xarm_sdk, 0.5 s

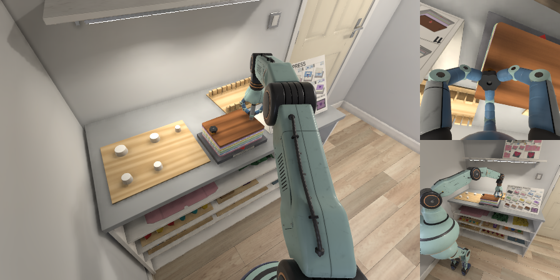R 602 -330 973, 0 -1 -100, 16 99 -1, 26, tips 0 -23 132, 18 11 132, -17 9 132. Base. Head -27 46. Camera 42 173 1561, 62 -31 -72, -45 -89 0
arm.set_servo_cartesian([602.2, -329.5, 973.1, -179.6, 0.1, 170.7])
arm.set_gripper_position(156)
arm.move_thumb(0.0, -22.6, 132.1)
arm.move_index(18.4, 10.6, 132.0)
arm.move_middle(-16.8, 9.2, 132.3)
base.move(0.0, 0.0, 0.0)
head.move(-26.9, 46.2)

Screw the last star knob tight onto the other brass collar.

arm.set_servo_cartesian([600.7, -329.4, 973.8, -179.9, 0.1, 109.8])
arm.set_gripper_position(65)
arm.move_thumb(0.0, -15.7, 128.1)
arm.move_index(9.6, 6.2, 126.6)
arm.move_middle(-6.7, 3.6, 125.4)
base.move(0.1, -0.2, 0.0)
head.move(-26.9, 46.3)
